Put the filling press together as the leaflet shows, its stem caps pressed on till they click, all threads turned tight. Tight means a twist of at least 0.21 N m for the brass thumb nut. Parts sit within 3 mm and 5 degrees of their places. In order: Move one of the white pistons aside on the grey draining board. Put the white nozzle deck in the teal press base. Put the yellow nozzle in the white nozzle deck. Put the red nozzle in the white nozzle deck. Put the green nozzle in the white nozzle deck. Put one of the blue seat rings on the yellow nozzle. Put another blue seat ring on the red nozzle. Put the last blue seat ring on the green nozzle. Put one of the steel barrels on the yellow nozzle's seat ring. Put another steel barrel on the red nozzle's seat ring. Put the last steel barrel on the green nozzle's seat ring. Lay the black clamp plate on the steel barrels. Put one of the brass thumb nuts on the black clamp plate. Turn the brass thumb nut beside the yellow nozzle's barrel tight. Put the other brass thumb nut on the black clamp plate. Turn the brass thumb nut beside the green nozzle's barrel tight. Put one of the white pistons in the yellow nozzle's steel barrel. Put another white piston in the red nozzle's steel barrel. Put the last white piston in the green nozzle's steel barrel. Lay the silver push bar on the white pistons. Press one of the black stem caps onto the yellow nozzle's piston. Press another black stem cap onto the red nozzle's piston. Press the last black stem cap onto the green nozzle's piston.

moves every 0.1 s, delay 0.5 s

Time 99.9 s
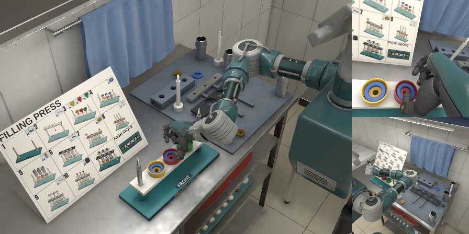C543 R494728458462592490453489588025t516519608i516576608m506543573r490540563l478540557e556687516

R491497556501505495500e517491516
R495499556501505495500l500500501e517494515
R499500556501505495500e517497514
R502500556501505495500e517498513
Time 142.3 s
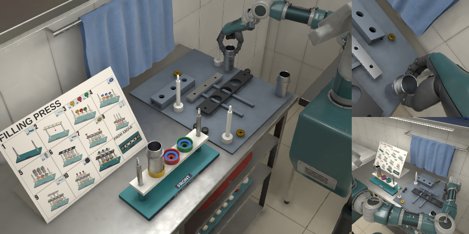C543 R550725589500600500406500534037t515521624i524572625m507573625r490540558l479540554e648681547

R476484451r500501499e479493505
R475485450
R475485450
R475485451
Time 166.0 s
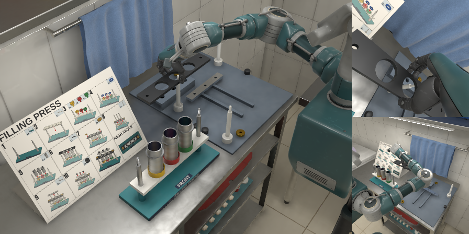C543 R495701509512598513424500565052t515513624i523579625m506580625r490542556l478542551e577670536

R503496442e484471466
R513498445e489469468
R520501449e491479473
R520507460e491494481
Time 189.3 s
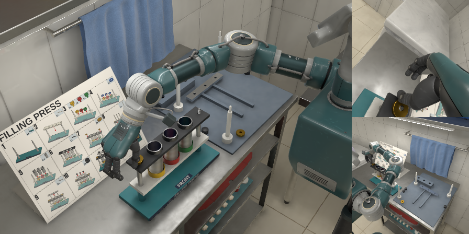C543 R466709422500600500435500424033t522525624i524574626m506574625r490540566l479539560e544666493

R517501495t504487502e505498509
R515501489t508491501
R510499485t511496501
R504499483t511502501
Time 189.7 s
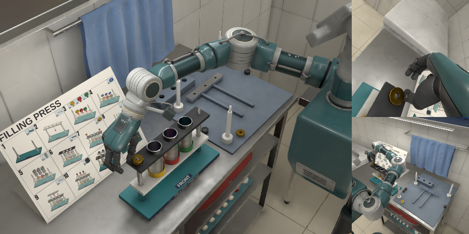C543 R468709428500600500435500424030t508528623i524574626m506574625r490540566l479539560e547665499

R497500484t509508501
R491500487t506512500
R487500493t502514499
R485500499t497514499
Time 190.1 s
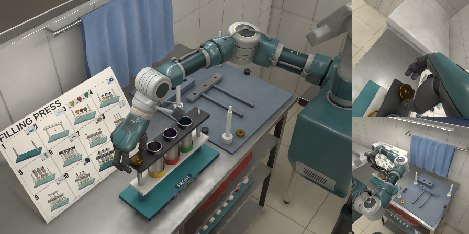C543 R472709427500600500435500424048t508511624i524574626m506574625r490540566l479539560e548664501

R487500506t495510499
R491500512t493505499
R498500515t493501500
R503500515t493497500
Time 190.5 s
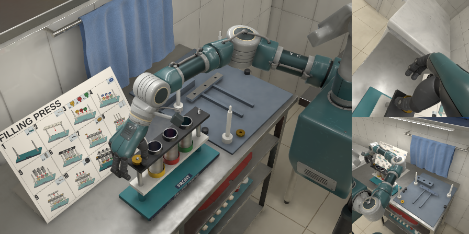C543 R471709421500600500436500424046t522513625i524574626m506574625r490540566l479539560e546664496

R509500513t494493501
R514500510t496489502
R517500504t499485503e506497514
R518500498t503483503e505495510
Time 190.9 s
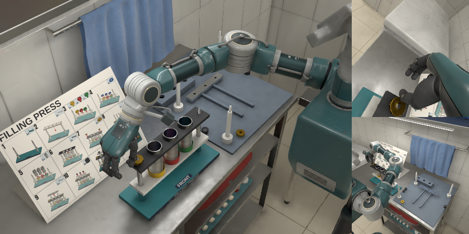C543 R466709423500600500436500424030t519529623i524574626m506574625r490540566l479539560e544666493

R514500495t507486502
Rt510493501
Rt509499500
Rt506502500
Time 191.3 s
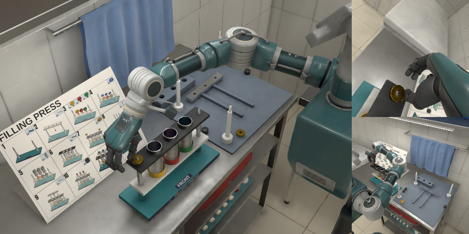C543 R468709429500600500435500424031t507528623i524574626m506574625r490540566l479539560e547665500

Rt504505500
Rt502507500
R501500498t501508500
Rt500509499
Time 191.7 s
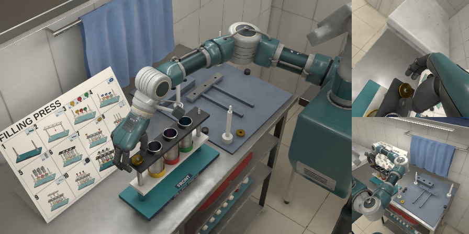C543 R472709428500600500436500423047t513512625i524574626m506574625r490540566l479539560e548664501

Rt499510499
R500500497t499511499
Rt499512499
Rt499513499
R501500495t499514498
R503500490t499515498
R503500485t499516498
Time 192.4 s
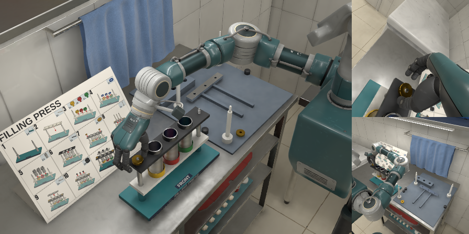C543 R472709428500600500436500424045t517514625i524574626m506574625r490540566l479539560e548664501

R500500482t501517498
R494500483t500518497
R489500487t498517497
R487500494t496509498
R489500499t498496501
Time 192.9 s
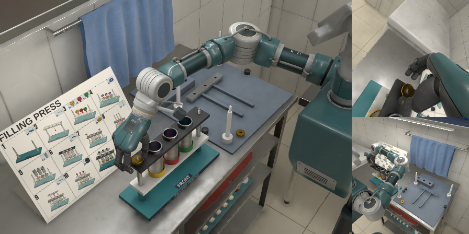C543 R474709426500600500435501424044t515514625i524574626m506574625r490540566l479539560e548664501

R491499504t499490502
R492499507t500489502
R495499511
R499500513t499493501
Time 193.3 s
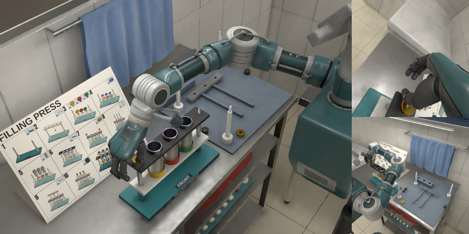C543 R470710420500600500436500423026t515532622i524574626m506574625r490540566l479539560e545665495

R504500515t498491501e504498511
R509500514t498488501
R510500514t500485502
R507501515t503483502
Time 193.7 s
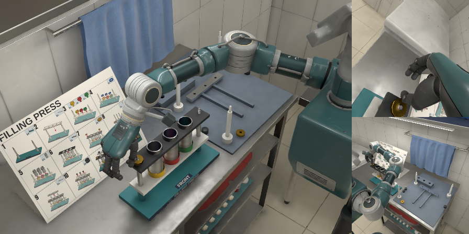C543 R466709422500600500436500423032t517527624i524574626m506574625r490540566l479539560e544666493

R511501510t505485502
R522500501t503495500
R525500496t500504500
R515500497t500507500
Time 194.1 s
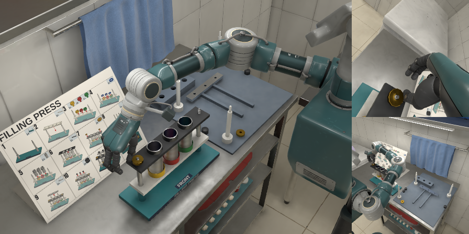C543 R467709428500600500436500424032t511526623i524574626m506574625r490540566l479539560e546665498

hold
hold
hold
Rt499506500i500494500m500496501
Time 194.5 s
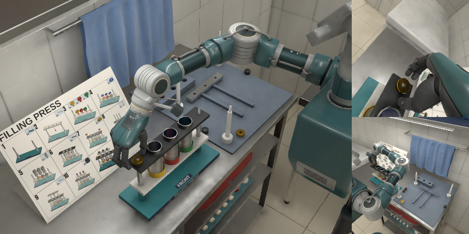C543 R474709430500600500436500424045t516514625i524574626m506574625r490540566l479539560e550665505

hold
R500499500t500506500i500494500m500495500
Rt500506500i500494500m500494500
R501500500t500506500i500494500m500494500
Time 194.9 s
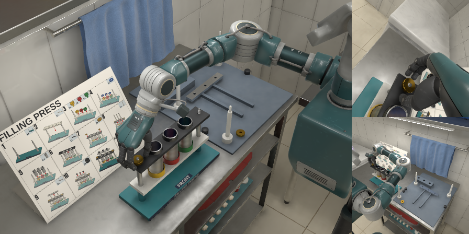C543 R475710430500600500436500424039t516520625i524574626m506574625r490540566l479539560e550665505

Rt500508498i499496499m500497499
Rt502523492i498490496m500490495r500500498l500500498
Rt504535485i497483494m500484492r500500497
Rt505539482i497480492m500481491l501500497
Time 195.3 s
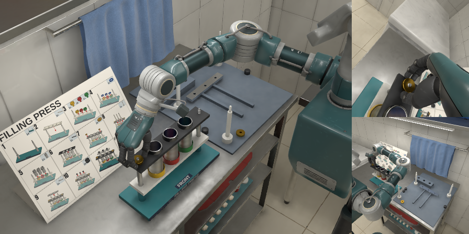C543 R474709430500600500436500424028t515525625i524567626m506569626r490540566l479539560e550665505

Rm499481491r500500497
R501499499500502500500i496479493r500500497l501501497
R501499499500504500500i496480493m499481492
R500499499500509500500r500500497l500500498e502490500
R500499499500516500500i497479492l500500498
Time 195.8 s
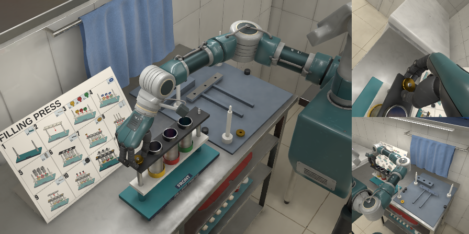C543 R475710430500600500436500424023t515528624i524565625m506567625r490540564l479539558e550665505

R500499500500520501500r499501497l500500498
R500499500500522501500e502489499
R500499500500522500500l500501498e500494497
R500499500500522500500
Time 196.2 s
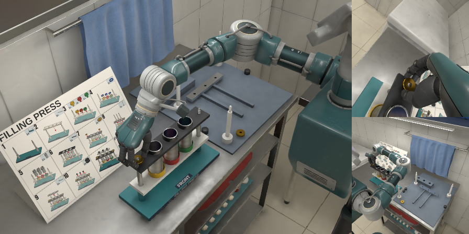C543 R475710430500600500434500425022t515529624i524565626m505567625r491540560l479540555e550664505

R500499500501522500500r500501499l500501499e497499494
R500498500501522500500
R500498500500522500500
R501498500500522501500r500502499e496494489
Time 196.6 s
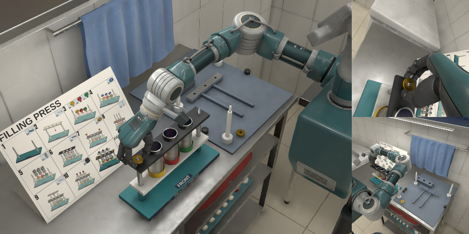C543 R475710430500600500417500445022t515529624i524565626m505567625r490541557l479540553e551658505

R501499501501522501500e494505490
R501498501501522500500
R501498501500519500500
R501498502501514500500t511537483m500480491
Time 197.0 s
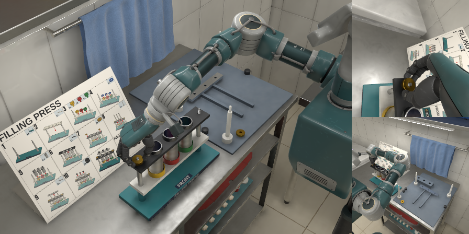C543 R475710430501600500403501477022t513529624i525565625m505567625r490542556l478541551e550656501

R501498502501510500500
R501498502500508500500t514538483m500479491
R502498503500508500500
R502498502500508500500
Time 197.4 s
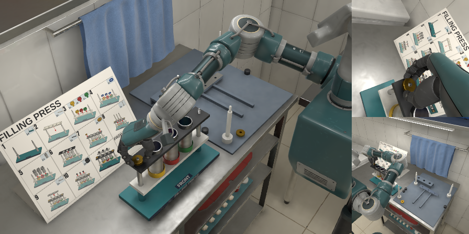C543 R475710429500600500400500507021t510529624i525564625m505568625r490543556l478541551e547656497

R502498502501508500500t514538482
R502499500500500500500
Rt515538481
R502499501
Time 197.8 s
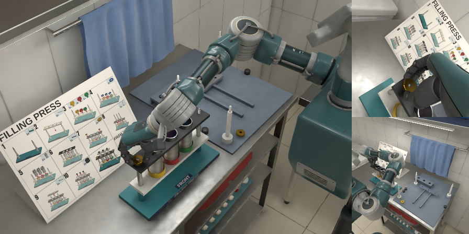C543 R474710429500600500402500521021t509529624i525563625m506568625r490543556l478541551e547656494

hold
Rt515538482i495480492
Rt514535486i496482493m499481492
Rt507517496i498492498m500491497
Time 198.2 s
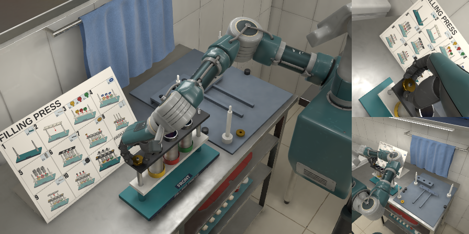C543 R474710429499600500403499526022t510529624i525563625m506568626r490543556l478541551e546655493

Rt499500500i501500500m501500500
Rt500499500i500501500m500501500
Ri500502500m500502500
Rt501499500i499502500m499502500
Rt501497499i499503499m500503499
Rt503491499i499507499m500507499r500498504l500499502
